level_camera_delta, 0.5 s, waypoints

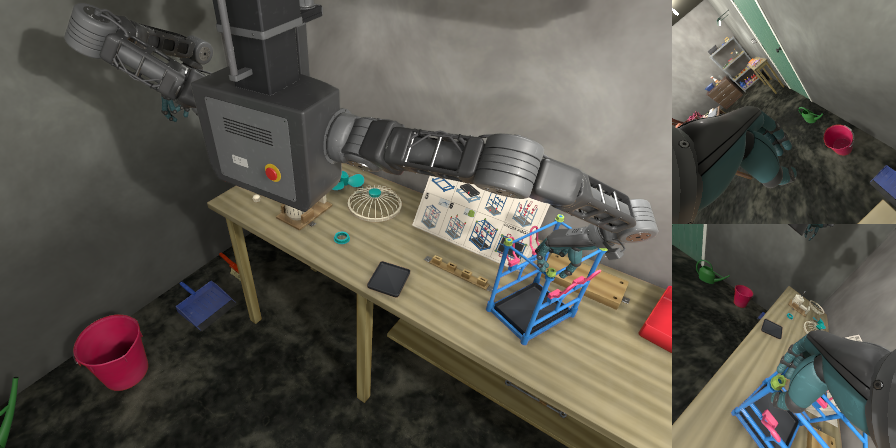R 512 782 766, 0 100 0, -75 0 66, 29, tips 15 25 124, 24 69 125, 6 69 125, -10 40 66. L -544 625 1367, -1 100 0, 77 1 63, 26, tips 15 -26 124, 24 -68 126, 6 -67 125, -10 -40 66. Base. Camera 1078, -2 63 78, 100 3 0

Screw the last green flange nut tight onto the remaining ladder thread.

R499500502500375501501t500500500m500499500r500500500 L500500500500500500501t500501500i500499500m500499500r500500500 B500500500
